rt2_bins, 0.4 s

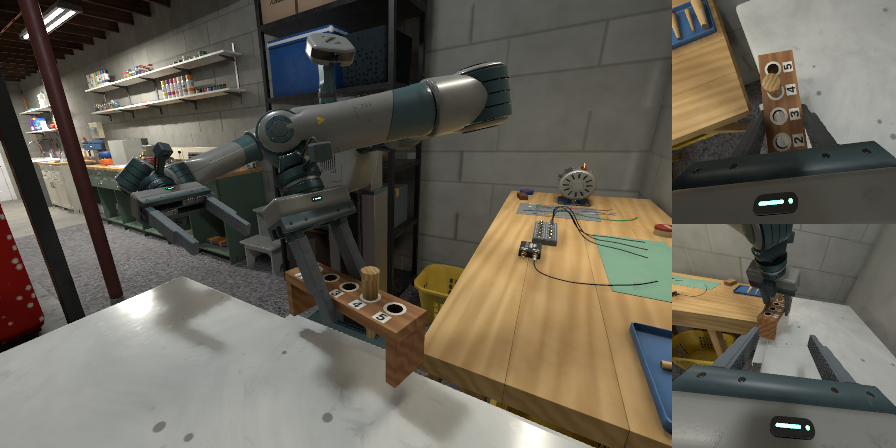R 688 210 158, 0 94 -33, 100 0 0, 92. L 662 451 88, 12 49 -86, 97 -24 0, 60. Camera 976 659 325, -78 -55 -30, -56 82 -5

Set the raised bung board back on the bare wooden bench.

0 128 128 128 128 128 128 72 92 165 128 127 128 54 156
